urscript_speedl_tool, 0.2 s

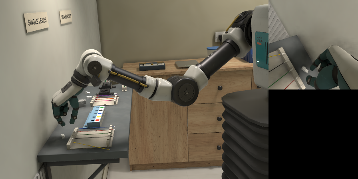R -251 361 915, -6 98 17, -92 1 -39, 6, tips 15 32 124, 16 61 125, 6 44 74, -10 40 66, -22 39 60. Base. Camera 1267, -2 28 96, 100 7 0

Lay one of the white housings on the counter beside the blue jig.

speedl(in_tool([0.001, 0.007, 0.010, 0.00, 0.00, 0.00]), a=5)
rq_move(240)
set_thumb([0.000, 0.000, 0.000])
set_index([0.000, 0.000, 0.000])
set_middle([0.000, 0.000, 0.000])
set_ring([0.000, 0.000, 0.000])
set_little([0.000, 0.000, 0.000])
set_base([0.000, 0.000, 0.00])
